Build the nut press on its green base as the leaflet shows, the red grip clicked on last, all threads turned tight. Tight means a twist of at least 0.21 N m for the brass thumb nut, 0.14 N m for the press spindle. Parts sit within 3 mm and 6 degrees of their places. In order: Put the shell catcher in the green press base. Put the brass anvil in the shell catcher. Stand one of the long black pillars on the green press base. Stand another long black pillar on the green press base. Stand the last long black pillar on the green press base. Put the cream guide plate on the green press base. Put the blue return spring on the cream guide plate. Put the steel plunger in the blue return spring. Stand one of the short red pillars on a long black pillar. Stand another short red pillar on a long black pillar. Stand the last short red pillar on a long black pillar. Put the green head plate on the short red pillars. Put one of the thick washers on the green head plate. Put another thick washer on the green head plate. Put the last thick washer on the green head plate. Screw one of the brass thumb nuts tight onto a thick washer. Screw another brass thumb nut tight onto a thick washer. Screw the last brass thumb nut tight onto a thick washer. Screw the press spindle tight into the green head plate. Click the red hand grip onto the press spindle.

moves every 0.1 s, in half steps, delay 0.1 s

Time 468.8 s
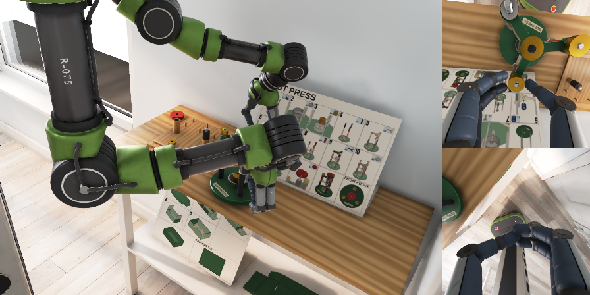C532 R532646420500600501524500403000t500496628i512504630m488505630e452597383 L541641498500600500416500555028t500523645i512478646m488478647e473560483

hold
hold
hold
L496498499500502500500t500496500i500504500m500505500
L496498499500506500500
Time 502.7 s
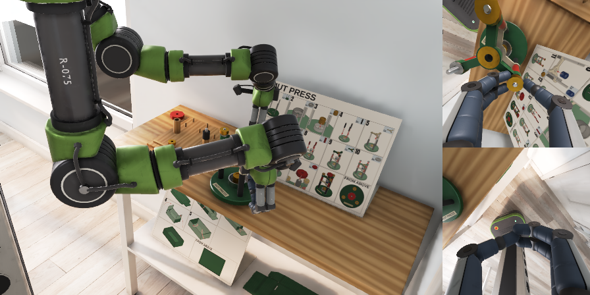C532 R532646420500600501524500403000t500496628i512504630m488505630e452597383 L541641498500600500532500595018t500518645i512483647m488482646e448582480

Lt500477489i500516493m500516494
L496496499500502500500t500476488i500517493m500517493
L496496499500512500500i500518492m500518493
L496498499500518500500t500475487i500519492m500519492
Lt500472485i500521490m500522491
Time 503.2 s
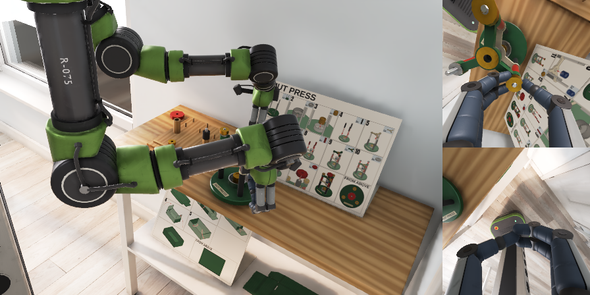C532 R532646420500600500524500403000t500496628i512504630m488505630e452597383 L541642498500600500535500594016t500516645i512484646m488483646e448583480

hold
L496496499i500522490
Lm500521491
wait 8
L496496499500514500500
L496496499500524500500
L496496499500522500500
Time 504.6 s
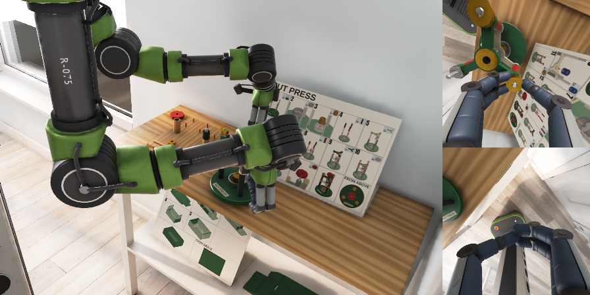C532 R532646420500600500524500403000t500496628i512504630m488505630e452597383 L541642498500600500540500591015t500516644i512484646m488483645e447583480

hold
hold
hold
hold
L496496499500504500500
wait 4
Lt500475487i500520491m500519492
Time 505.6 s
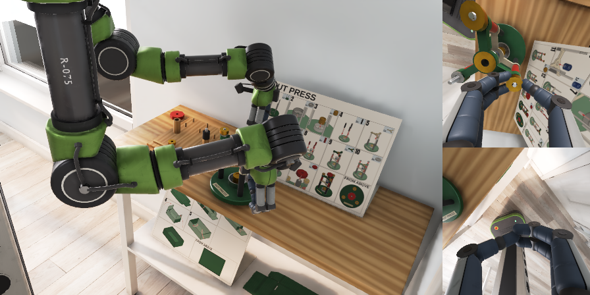C532 R532646420500600500524500403000t500496628i512504630m488505630e452597383 L541642498500600500548500587016t500516645i512483646m488483645e446584480

Lt500488495i500509497m500509497
Lt500501500i500499500m500499500
Lt500502500i500499500m500498500
Lt500502500i500498500m500497500
Lt500503500i500497500m500496500
Lt500506500i500494500m500494500
Lt500508500m500493500
Lt500505500i500496500m500497500
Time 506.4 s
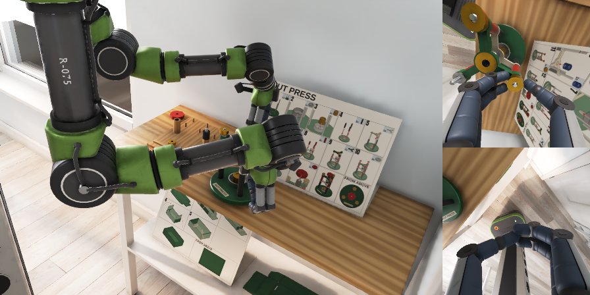C532 R532646420500600501524500403000t500496628i512504630m488505630e452597383 L541641498500600500549500587026t500521645i512479646m488478646e446584480

hold
Lm500500501
hold
Li500499500
L496484501
L493466503500498500500
L484456509500490500500
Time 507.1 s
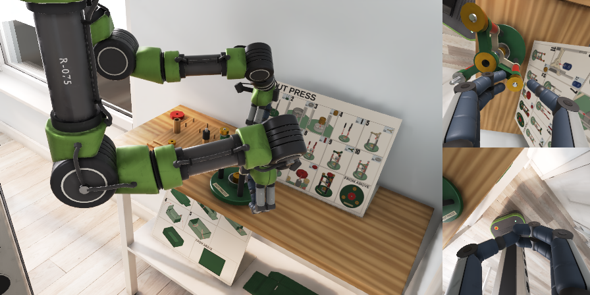C532 R532646420500600501524500403000t500496628i512504630m488505630e452597383 L541641498500600500549500587035t500526645i512475646m488474647e446584480

L471458517500480500500
L454470528498470500500
L441482536498462500500
L433496543498456500500
L431504545498452502500
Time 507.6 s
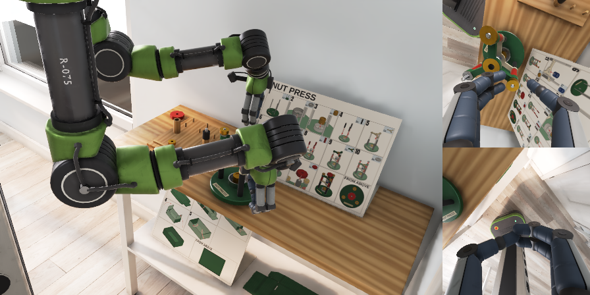C532 R532646419500600501524501403000t500496628i512504630m488505630e452597383 L535634502500600499536501593035t500526645i512475646m488474647e442586481

L431514545500452502500
L431518545500452502500
L431522545500452500500
L431524545500452500500
L431526545500452500500
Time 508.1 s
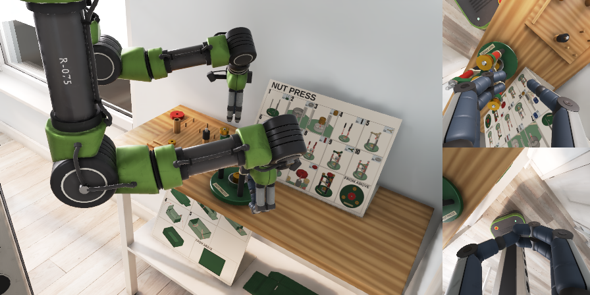C532 R532646420500600501524500403000t500496628i512504630m488505630e452597383 L522636511501600498503502600035t500526645i512475646m488474647e435589483

L431528543500452500500
L431532543500452500500
L431534543500452500500
L433536543500452502500
L433536543502452502500
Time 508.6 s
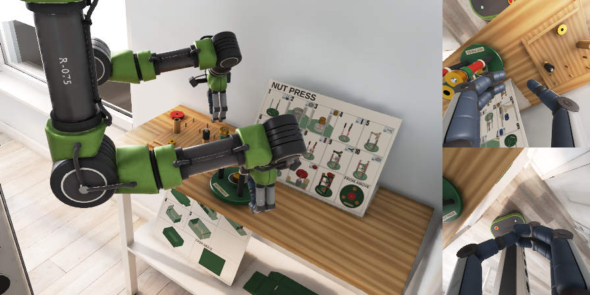C532 R532646420500600500524500403000t500496628i512504630m488505630e452597383 L508643520502600498469502595035t500526645i512475646m488474647e428592485

L433538543502452502500
L433540543502452500500
L431542543500452500500
L431544543500452502500
L433546543500454502500
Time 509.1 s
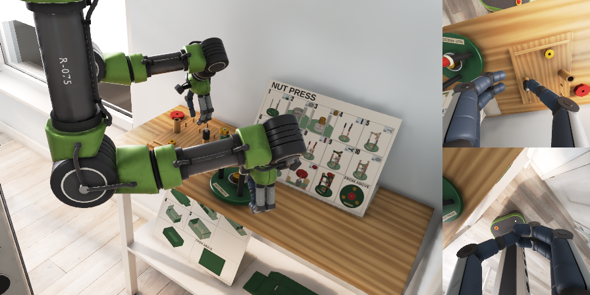C532 R532646420500600500524500403000t500496628i512504630m488505630e452597383 L493652530502600499436502577035t500526645i512475646m488474647e422594488

L433548543502454502500
L433554543502452502500
L434558541502452502500
L438564538500456502500
L445570533500462500500
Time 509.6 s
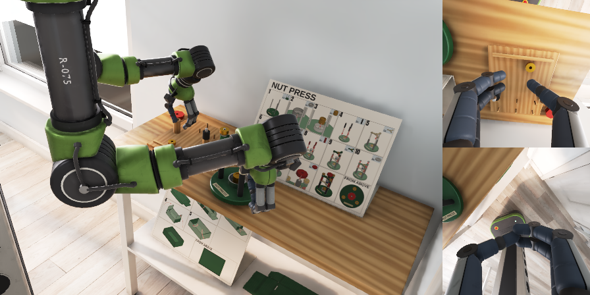C532 R532646420500600500524500403000t500496628i512504630m488505630e452597383 L481662538500600500416501554035t500526645i512475646m488474647e419594490

L461566524500472500500
L478554512
L491534505
hold
hold
